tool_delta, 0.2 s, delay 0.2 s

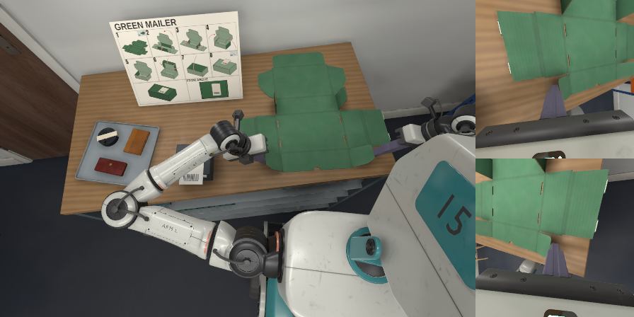R 431 785 317, -42 90 5, 91 42 4, 0. L 47 785 299, 41 91 9, 91 -42 5, 0. Base. Camera 819, -5 93 36, 100 5 0

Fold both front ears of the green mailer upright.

R499449498485501498500 L500550498515499501500 B500500500
